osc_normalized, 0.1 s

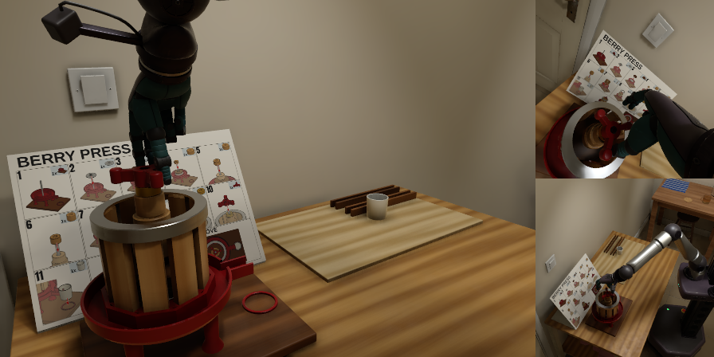R 635 258 274, 0 0 -100, 94 -33 0, 83, tips 13 -1 125, 24 97 125, 6 96 125, -10 40 66, -22 39 60. Base. Camera 187 526 402, 64 -71 -29, -75 -66 -3

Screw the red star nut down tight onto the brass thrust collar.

[0.000, 0.000, 0.000, 0.000, 0.000, 0.000, -0.82, 0.000, 0.000, 0.000, 0.000, 0.000, 0.000, 0.000, 0.000, 0.000, 0.000, 0.000, 0.000, 0.000, 0.000, 0.000, 0.000, 0.000, 0.000]
